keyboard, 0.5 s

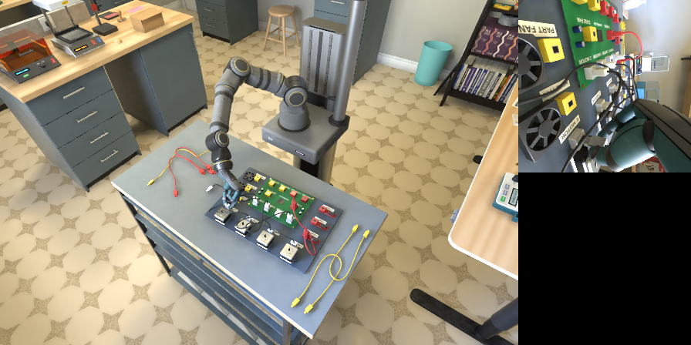R -149 848 647, -35 78 -52, 82 -1 -57, 5, tips 13 29 104, 12 55 106, 5 38 53. Base. Camera 1758, -4 73 68, 100 5 0

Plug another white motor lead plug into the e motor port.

> d1 f6 x5
